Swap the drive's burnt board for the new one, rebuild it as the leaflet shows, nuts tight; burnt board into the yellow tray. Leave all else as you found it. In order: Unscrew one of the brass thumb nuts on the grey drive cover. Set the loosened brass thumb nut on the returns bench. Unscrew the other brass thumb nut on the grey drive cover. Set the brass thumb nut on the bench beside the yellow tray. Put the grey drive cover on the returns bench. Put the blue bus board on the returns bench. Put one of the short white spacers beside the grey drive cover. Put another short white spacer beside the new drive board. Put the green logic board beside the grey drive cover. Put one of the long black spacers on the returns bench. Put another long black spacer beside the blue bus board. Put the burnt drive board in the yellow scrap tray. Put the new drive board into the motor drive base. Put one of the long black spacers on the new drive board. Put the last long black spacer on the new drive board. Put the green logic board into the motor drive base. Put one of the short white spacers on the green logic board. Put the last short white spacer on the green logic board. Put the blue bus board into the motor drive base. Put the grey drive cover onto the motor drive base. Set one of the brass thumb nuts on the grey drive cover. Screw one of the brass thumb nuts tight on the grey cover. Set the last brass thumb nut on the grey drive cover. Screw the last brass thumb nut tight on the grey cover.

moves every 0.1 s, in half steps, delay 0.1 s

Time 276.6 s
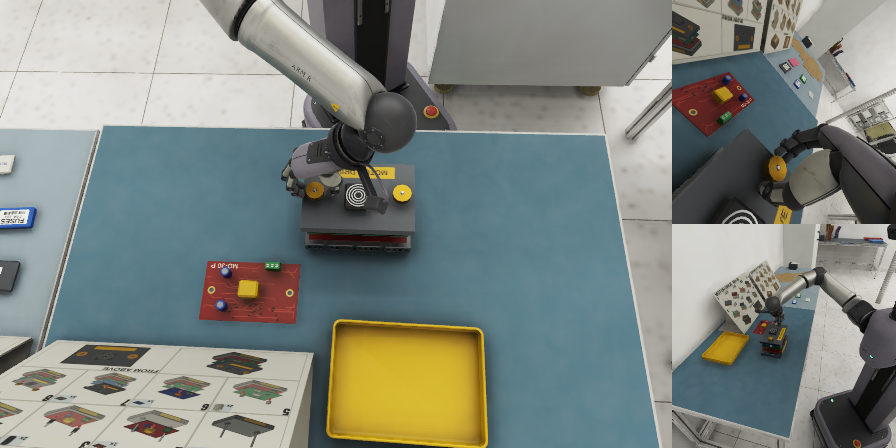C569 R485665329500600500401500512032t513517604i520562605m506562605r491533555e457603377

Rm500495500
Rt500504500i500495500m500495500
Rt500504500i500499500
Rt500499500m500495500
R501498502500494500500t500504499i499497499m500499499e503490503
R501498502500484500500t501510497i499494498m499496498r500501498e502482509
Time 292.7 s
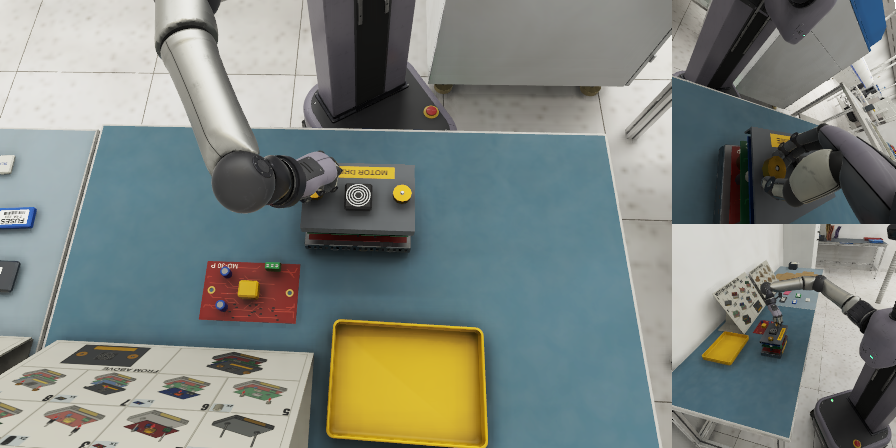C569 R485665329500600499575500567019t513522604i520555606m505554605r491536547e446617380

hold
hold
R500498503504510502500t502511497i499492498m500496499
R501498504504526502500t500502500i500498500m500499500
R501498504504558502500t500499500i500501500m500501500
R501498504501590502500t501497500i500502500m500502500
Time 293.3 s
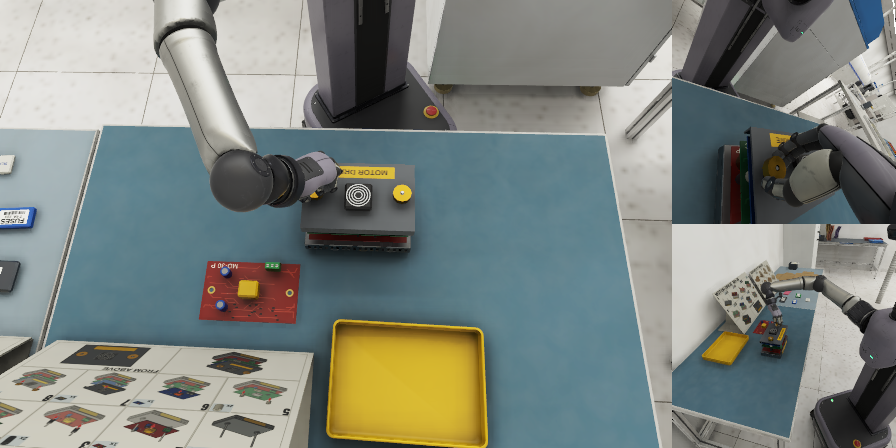C569 R485665329500600499579500561021t512522604i520556606m505555605r491536547e443618382

R503500503501616502500t501497500i500504500m500503500
R504500502502632499500t501495500i500506500m500504500r500500501e436624578
R506498500500640497500t500497500m500504499r500499504
R503496500499644498500i500503499
R500494500499646498500m500502500r500499504
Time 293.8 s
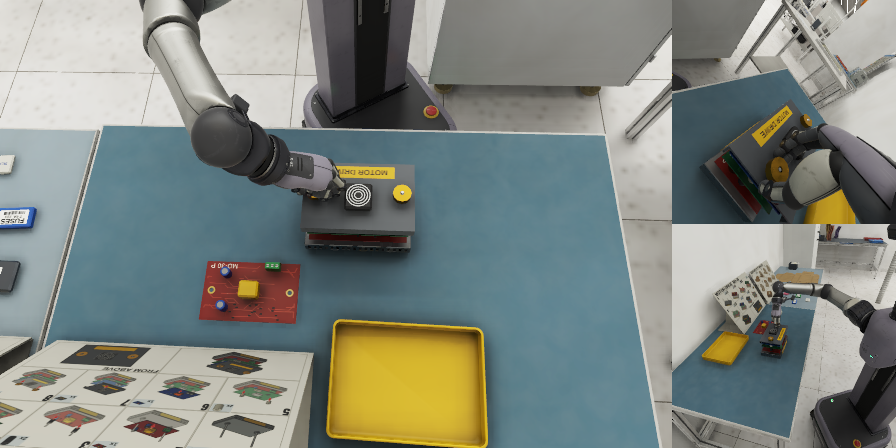C569 R485665329499600500600501492031t513517604i520562606m505560605r491536548e433635394

R500494500499648498500r500499504
R502496499497648497500r500499504
R502496499496646498500r500499504
R502496499496646498500i500499500
R502496499497646500500
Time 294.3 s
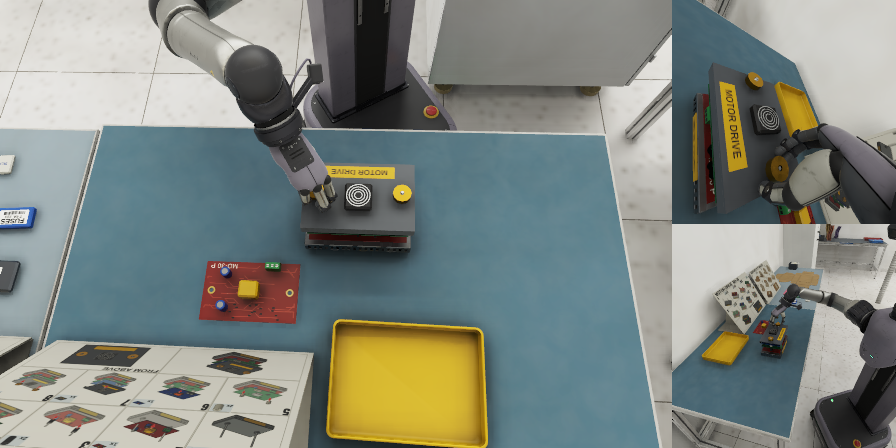C569 R485665329499600502536502407033t513517604i520562605m505562605r491534555e430645403

R503496497497646500500
R504498499497646500500
R502496499496646501500
R500496500497646503500
R500496500497646503500e583384422
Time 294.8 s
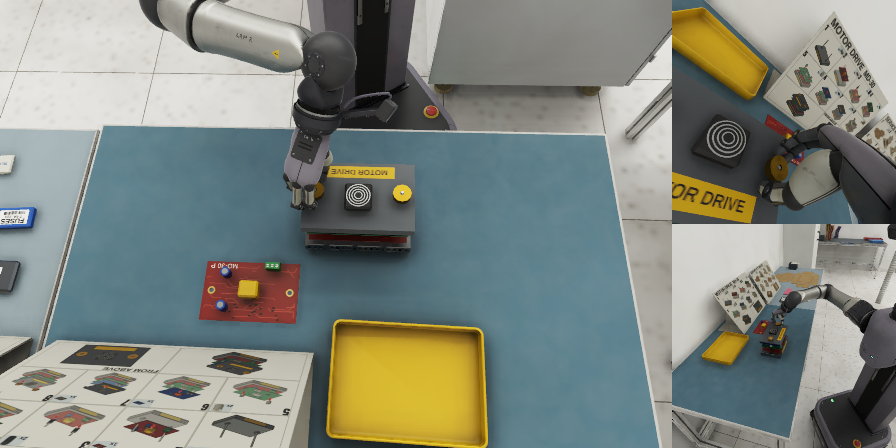C569 R485665329501600502448502415032t513517604i520562605m505562605r491534556e434630391

R503498500498642504500e595382432
R503496500498632504500e597386449
R500494500497616503500e590402466
R500492500497580503500
hold
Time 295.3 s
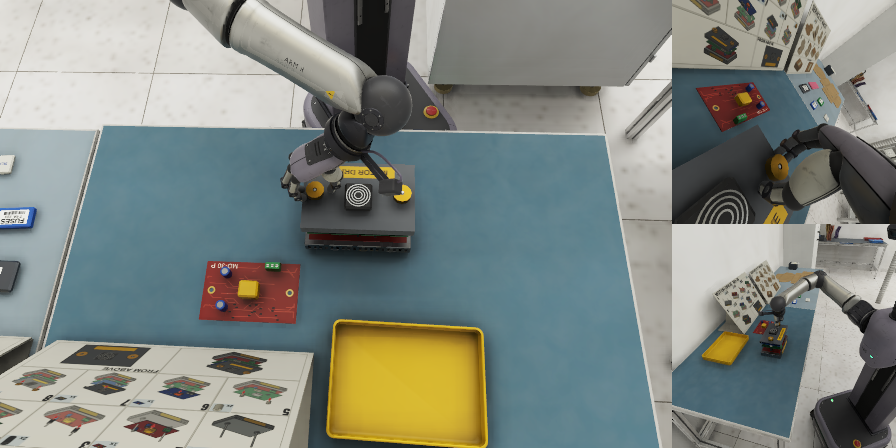C569 R485665329500600501400500493032t513517604i520562605m505562605r491534556e452608378

R500496503498518501500
hold
hold
hold
hold
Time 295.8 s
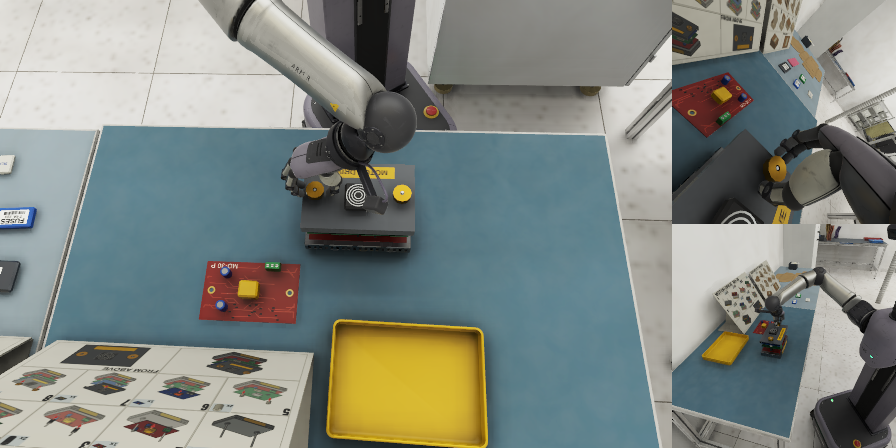C569 R485665329500600500401500513032t513517604i520562605m505562605r491534556e457604377

Rt500505500i500496500m500495500
hold
Ri500496500m500495500
Rt499504500i500496500m500495500
Rt499504500i500496500m500495500
Rt500499500i500501500m500497500
R503498500500494500500t501506499i499498500m500498499r500500499e501492504
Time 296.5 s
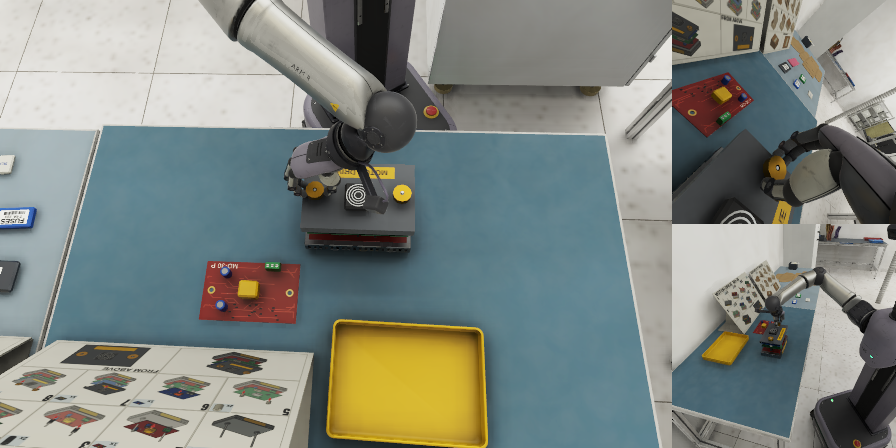C569 R485665329500600500401500513022t513522605i520557605m505556606r491534556e457604377

R503498500500484500500t501512497i499495499m500495498r500500497e499484508
R503498500500462500500t501515495i499493498m500494497
R500498500500432500500t501511497i500495499m500495498
R500498500500404500500t501512497i499493498m500493497r500500498
R500498500500382500500t501513497r500500498e413550553
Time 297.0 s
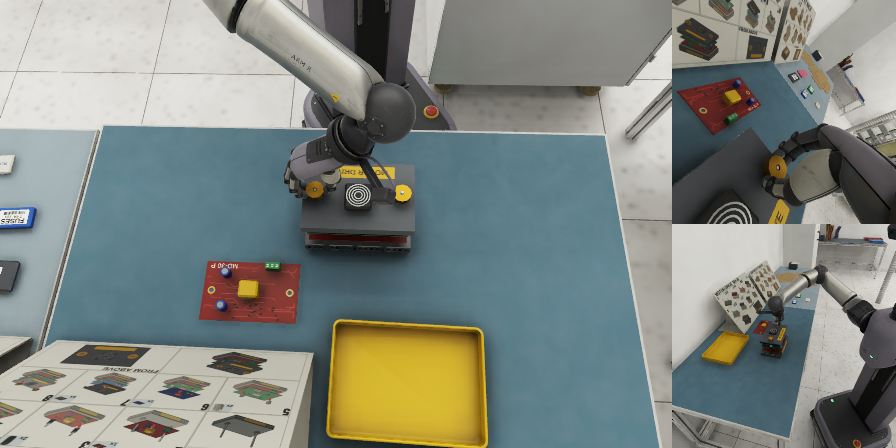C569 R485665329500600500400500494020t513523604i520557605m505555605r491534553e455602379

R503498500500372500500t501515496i499492498m499492497r500500498e394608556
R506498500499368498500t502518495r500500498e396672557
R507498502499368498500r500500498e414712560
R507498502497368500500i499492498r500501498e443698566
R501498502498368501500t502516495m501491497r500501498e461652574
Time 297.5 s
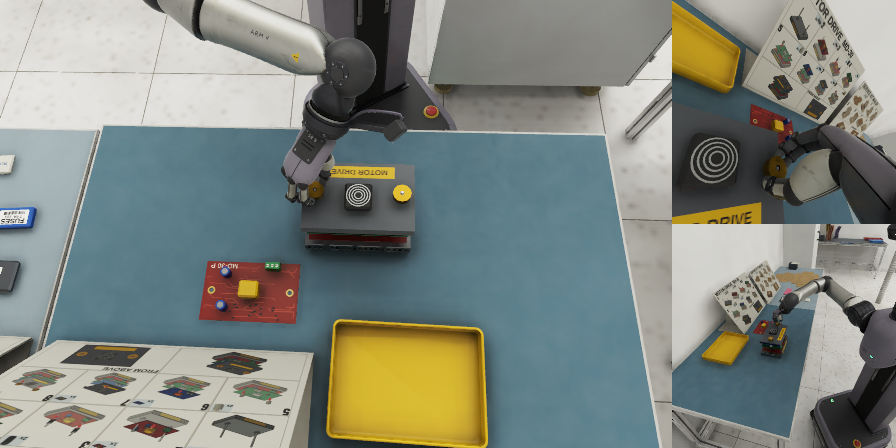C569 R485665329501600501440502420019t512524604i520557605m504555605r491534550e436625390

R498498501497368503500
R500498500497366503500
R500498500497364500500t505515495m500490496r500501499
R503500500499364498500
R503500500499362498500
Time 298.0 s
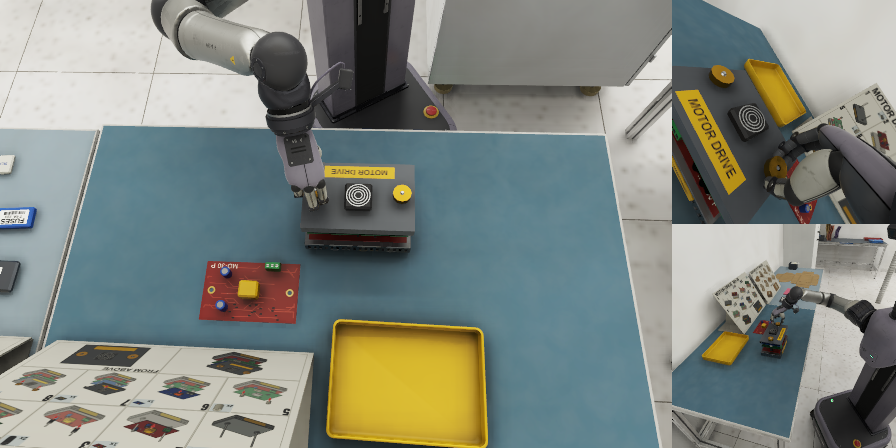C569 R484665329499600501529501404019t511524604i520556605m505556605r491535548e431648402

R504498502500362497500
R504498502500362497500
R504498502500364497500
R504498502500364497500
R503498503502364499500
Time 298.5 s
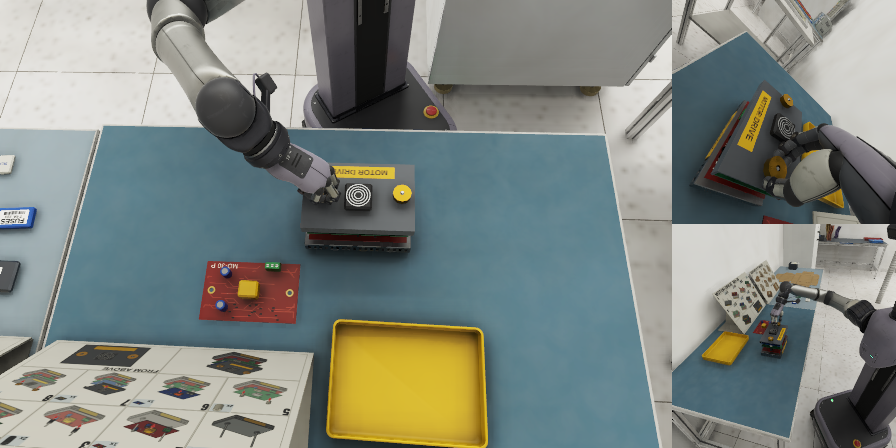C569 R484665329499600500595501469019t512523604i520556605m505554605r491536547e432641397

R503498503502364499500e565374419
R503498503502370499500t504518495m500493498r500501499
R503498503502380499500
R503498503502404499500
R504498505503440500500
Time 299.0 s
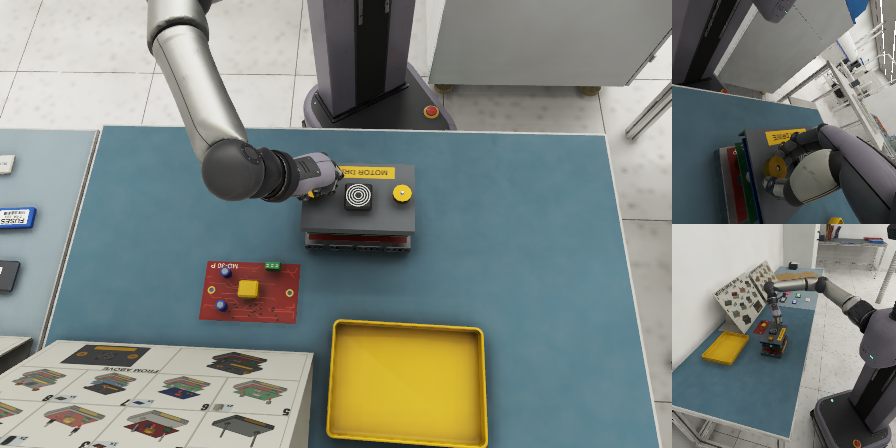C569 R484665329500600499582501557019t512523604i520556605m505555605r491536547e443619382

R504498505503470500500
hold
hold
hold
hold
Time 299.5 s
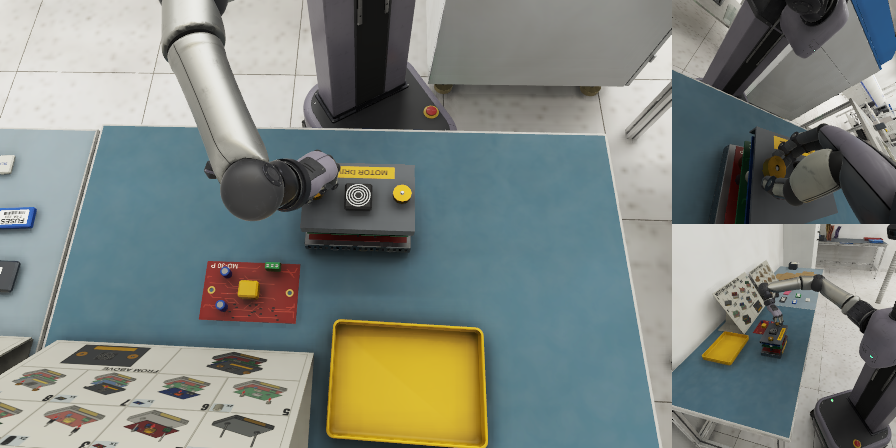C569 R485665329501600500564500577019t513523604i520556605m505554605r491537546e449615378

R501496504
R501492504
R501488504
R501486504
hold
hold
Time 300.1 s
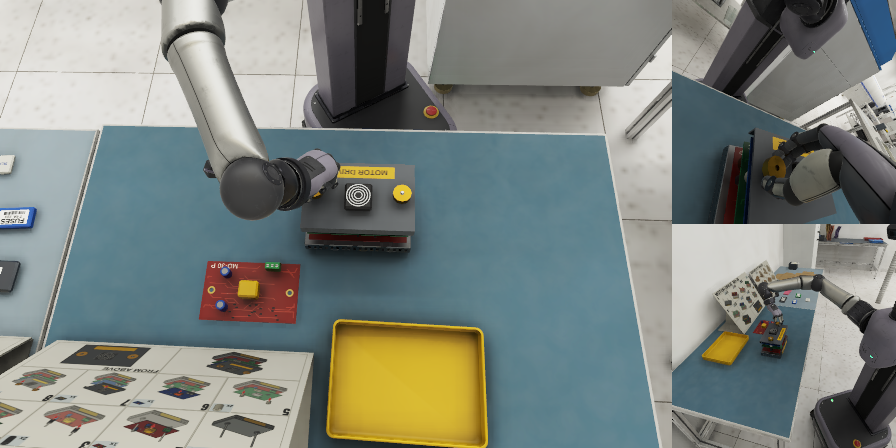C569 R485664329501600500564500577019t513523604i520556605m505554605r491537546e449615378

hold
hold
R503490503
R503482503
R503470503
R500462506500506500500
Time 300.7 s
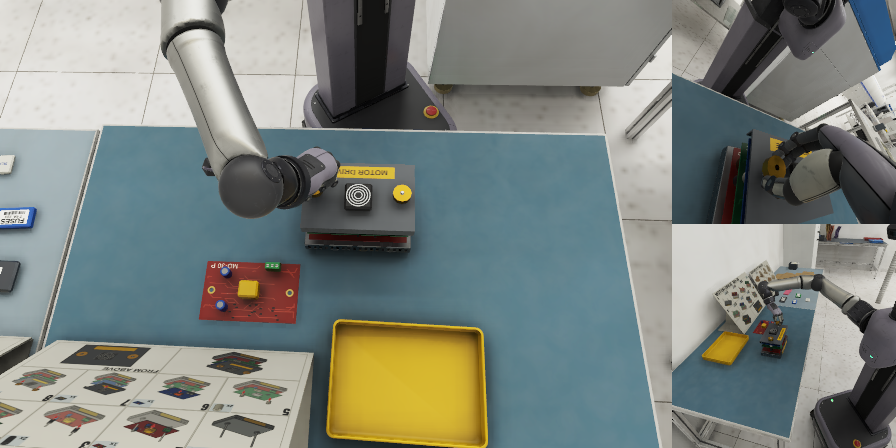C569 R485661329500600500564500577019t514523604i520556605m505554605r491537546e449614378

R489458512498536501500
R473462521500572503500
R448474538501598502500t501516494i499490497
R430490554502608499500e405660597
R420506563500612497500e425684609
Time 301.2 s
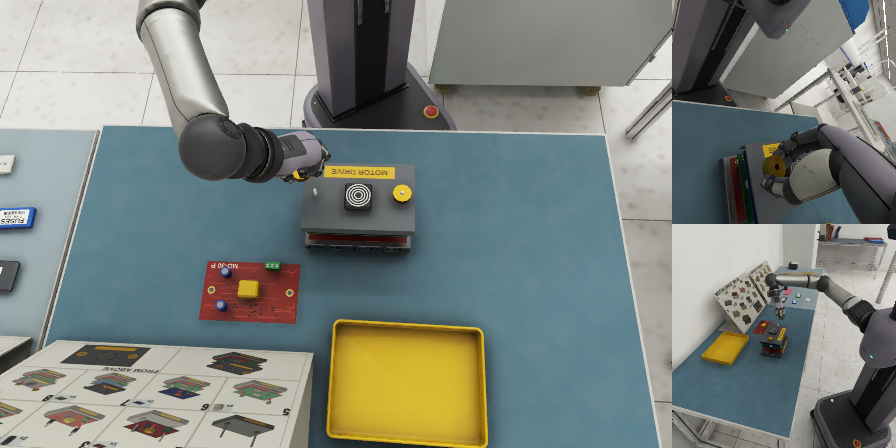C569 R479655332499600500588501547019t514524604i520556605m505554605r491537546e440619386

R411516565500616497500e448670620
R402524568500620500500e466640628
R399532567501620502500e483620632
R405544565501618502500e500608630
R414560560503616500500
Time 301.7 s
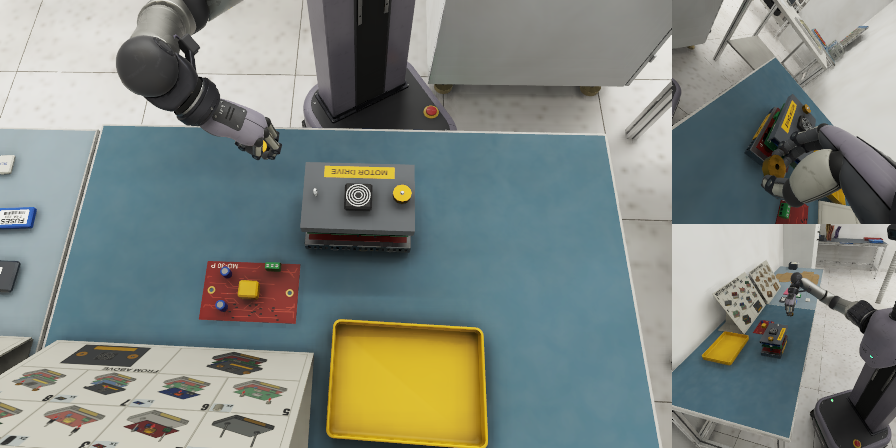C569 R461660345500600499595500469019t514524604i520556605m505554605r491537546e429652409

R427576551502616499500
R439586543500614500500e536576626
R457588533500604500500t500516495e540562609
R470584524500592500500e526524602
R481580514500584500500e498462603
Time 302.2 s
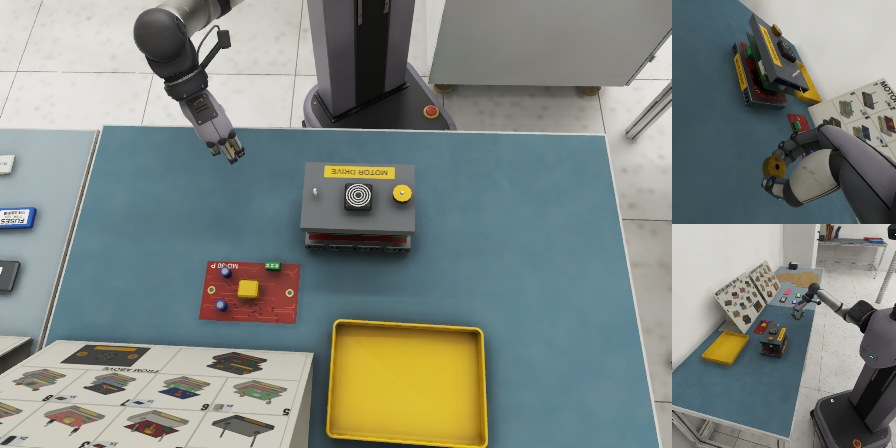C569 R447676354500600500544500410019t513524604i520556605m505554605r491537546e433669435

R488576511500578500500e480422592
R494568508498570501500e476416566
R501552504498548501500e481436538
R503536503e487458519
R503520500
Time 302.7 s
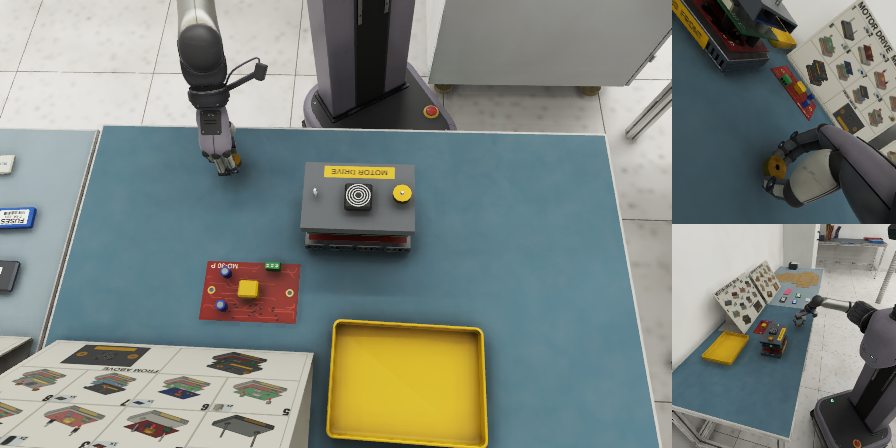C569 R445690356500600500498500400019t512524604i520556605m505554605r491537546e431659451

hold
hold
Rt503516495
hold
Rt502515496
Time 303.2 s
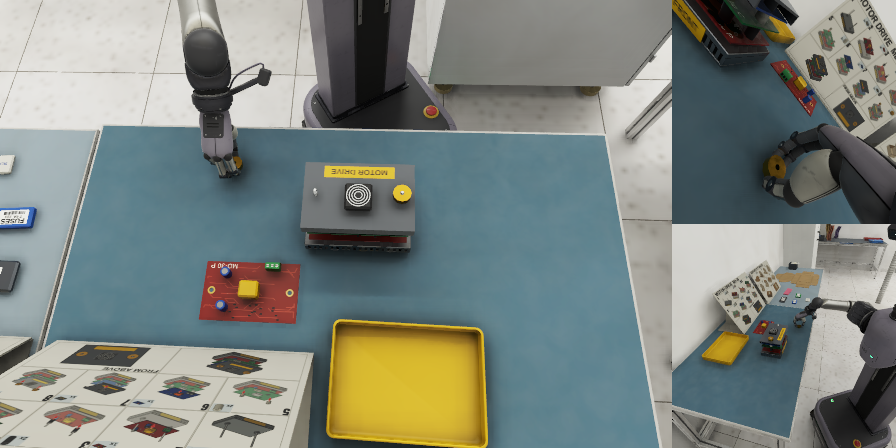C569 R445692356500600500495500400019t513524604i520556605m505554605r491537546e430656452

Rt500507498i499496499m500497499
Rt499500500i500501500m500501500e496488501
Rt499499500i500502500m500502500
Rt500498500i500503500m500503500
Rt500497500i500504500m500504500
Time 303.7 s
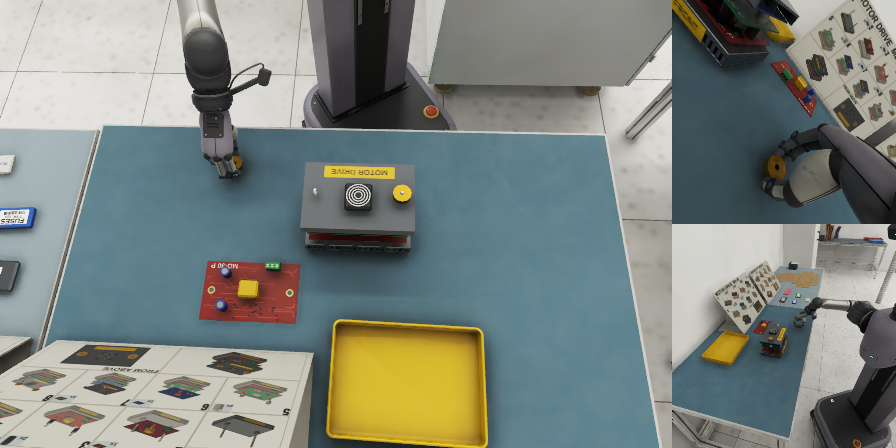C569 R445692356500600500495500400022t513522604i521558605m505556605r491537546e430655452

Rt500492500i500507500m500509500r500499502
Rr500499504
Rr500499504
Rr500499504
Ri499500500r500499504
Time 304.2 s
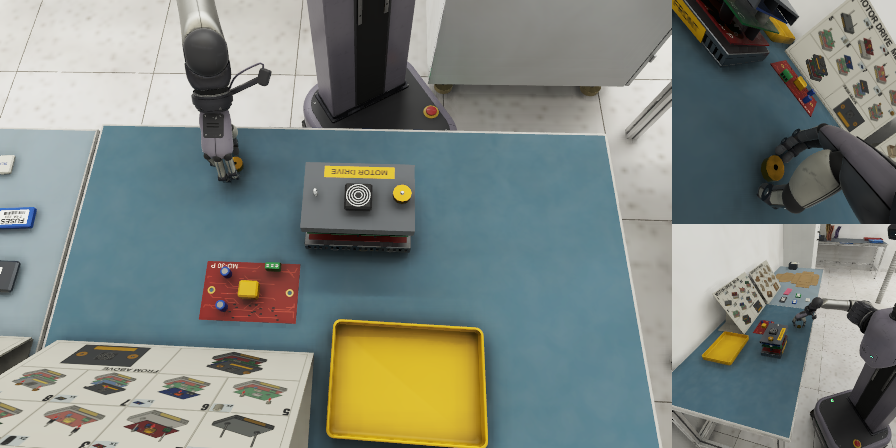C569 R445692356500600500495500400038t512514604i521565605m505565605r491536550e430655452

Rr500499504
Rr500499504
R502494499r500499502
R502490499
R503484500
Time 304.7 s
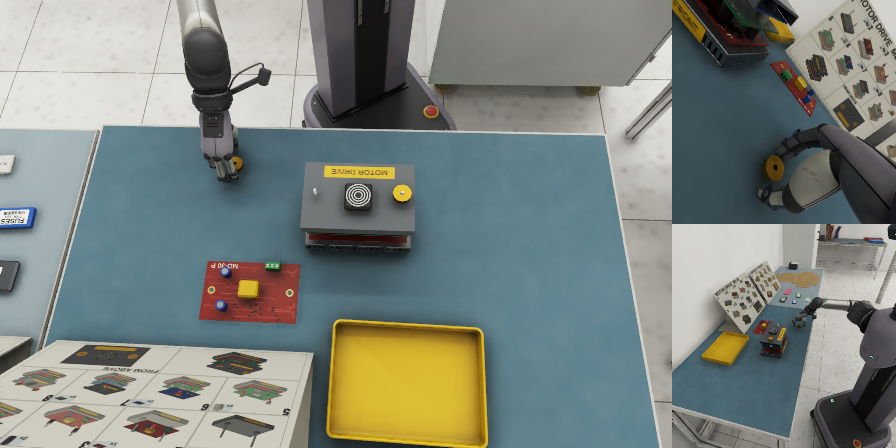C569 R445691356500600500495500400039t512514604i520565605m505565605r491534555e430655452

R503476500
R504462499
R506446498
R514422495
R525400492
